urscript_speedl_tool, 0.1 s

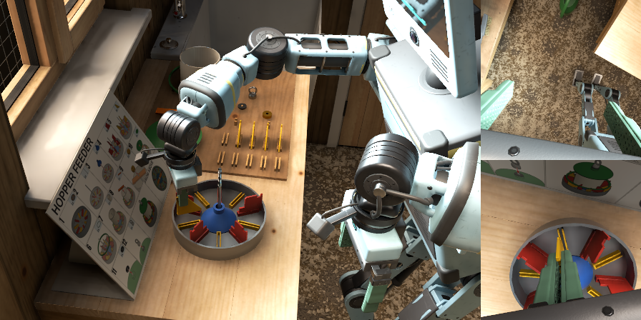R -102 962 927, 1 100 -1, -32 1 95, 3. L 201 685 521, 0 100 0, -15 0 99, 110. Base. Camera 1082, 2 67 74, 100 -4 0

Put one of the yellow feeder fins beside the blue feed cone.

speedl(in_tool([0.006, 0.004, 0.096, 0.00, 0.00, 0.00]), a=5) # right
rq_move(254) # right
speedl(in_tool([0.000, 0.000, 0.000, 0.00, 0.00, 0.00]), a=5) # left
rq_move(0) # left
set_base([0.000, 0.000, 0.00])
